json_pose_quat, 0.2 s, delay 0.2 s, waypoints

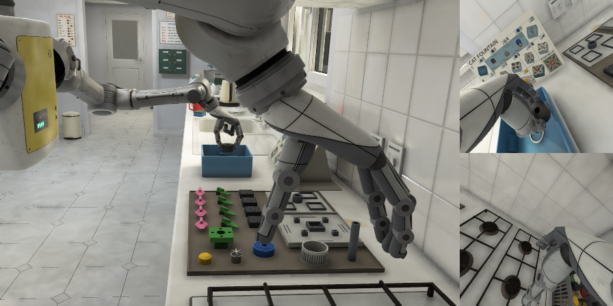R 547 -525 302, 0 0 -100, 98 -18 0, 104, tips 9 -10 133, 25 112 135, 6 113 135, -11 113 131. L 590 582 122, 0 -2 -100, -100 -1 0, 34, tips 14 -25 134, 26 -75 135, 7 -75 135, -11 -47 60. Base. Camera 397 -886 479, 13 96 -25, 99 -13 3
{"right": {"position": [0.547, -0.525, 0.302], "rotation": [0.001, -0.767, -0.642, 0.002], "gripper": 0.104, "thumb": [0.009, -0.010, 0.133], "index": [0.025, 0.112, 0.135], "middle": [0.006, 0.113, 0.135], "ring": [-0.011, 0.113, 0.131]}, "left": {"position": [0.590, 0.582, 0.122], "rotation": [0.006, 0.712, -0.702, 0.006], "gripper": 0.034, "thumb": [0.014, -0.025, 0.134], "index": [0.026, -0.075, 0.135], "middle": [0.007, -0.075, 0.135], "ring": [-0.011, -0.047, 0.060]}, "base": [0.000, 0.000, 0.000]}

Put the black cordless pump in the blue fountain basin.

{"right": {"position": [0.547, -0.525, 0.303], "middle": [0.007, 0.113, 0.135]}, "left": {"position": [0.593, 0.652, 0.063], "rotation": [0.004, 0.698, -0.716, 0.003], "gripper": 0.018, "thumb": [0.015, -0.048, 0.128], "index": [0.024, -0.063, 0.132], "middle": [0.007, -0.065, 0.132], "ring": [-0.011, -0.046, 0.060]}}
